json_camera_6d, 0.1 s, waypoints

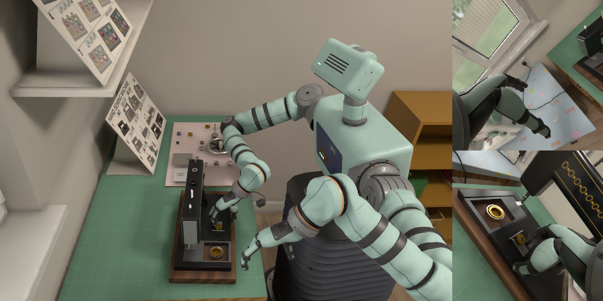R -6 231 1200, -3 81 59, -98 10 -19, 43, tips 13 13 105, 20 71 105, 6 66 105. L 88 225 752, -3 80 59, 98 -9 16, 81, tips 13 10 103, 18 -89 104, 3 -90 105. Base. Camera 966, 3 -81 -59
{"right": {"position": [-0.006, 0.231, 1.200], "rotation": [0.209, 0.582, -0.786, -0.977, 0.098, -0.187], "gripper": 0.043, "thumb": [0.013, 0.013, 0.105], "index": [0.020, 0.071, 0.105], "middle": [0.006, 0.066, 0.105]}, "left": {"position": [0.088, 0.225, 0.752], "rotation": [-0.181, -0.588, 0.789, 0.983, -0.087, 0.160], "gripper": 0.081, "thumb": [0.013, 0.010, 0.103], "index": [0.018, -0.089, 0.104], "middle": [0.003, -0.090, 0.105]}, "base": [0.000, 0.000, 0.000]}

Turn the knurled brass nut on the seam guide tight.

{"right": {"position": [0.005, 0.232, 1.201], "rotation": [0.203, 0.584, -0.786, -0.979, 0.101, -0.179], "gripper": 0.039, "thumb": [0.012, 0.014, 0.105], "index": [0.020, 0.061, 0.105], "middle": [0.005, 0.065, 0.105]}, "left": {"position": [0.089, 0.225, 0.752], "rotation": [-0.179, -0.587, 0.790, 0.983, -0.083, 0.162], "gripper": 0.081, "thumb": [0.013, 0.010, 0.103], "index": [0.018, -0.089, 0.104], "middle": [0.003, -0.090, 0.105]}, "base": [0.000, 0.000, -0.001]}
